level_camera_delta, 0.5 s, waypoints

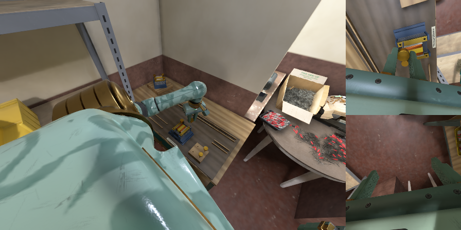R 395 460 -64, 1 100 0, -51 1 86, 110. L 110 538 451, 0 100 -1, -95 0 -31, 23. Base. Head 60 48. Camera 1547, 0 74 67, 100 0 0

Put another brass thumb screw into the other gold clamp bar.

R500500500 L498527524501459500477 B500500500 E499500
